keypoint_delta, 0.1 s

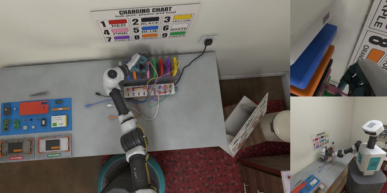R 14 1080 347, 90 43 -7, 8 -1 100, 0, tips 18 37 105, 18 58 107, 6 45 63, -10 43 56, -22 42 51. Base. Camera 2091, -1 99 17, 100 1 0

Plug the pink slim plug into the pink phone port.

R500501500500501500500501500t502514491i503487492m500500500r500500500l500500500 B500500500
